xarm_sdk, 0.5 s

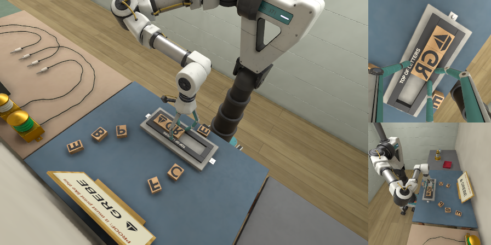R 358 -74 46, 1 0 -100, -99 -11 -1, 62, tips 0 -66 200, 19 11 200, -21 12 200. Base. Camera 760 207 779, -48 -32 -81, -68 73 11
arm.set_servo_cartesian([358.0, -74.0, 45.6, -179.4, -0.1, -83.9])
arm.set_gripper_position(300)
arm.move_thumb(0.0, -65.8, 199.6)
arm.move_index(19.4, 11.3, 199.9)
arm.move_middle(-20.5, 11.7, 199.9)
base.move(0.0, 0.0, 0.0)

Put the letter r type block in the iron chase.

arm.set_servo_cartesian([376.2, -88.0, 69.2, -179.5, 0.0, -84.4])
arm.set_gripper_position(290)
arm.move_thumb(0.0, -66.4, 199.5)
arm.move_index(18.4, 11.5, 200.2)
arm.move_middle(-18.4, 11.2, 199.4)
base.move(-0.1, 0.0, 0.0)
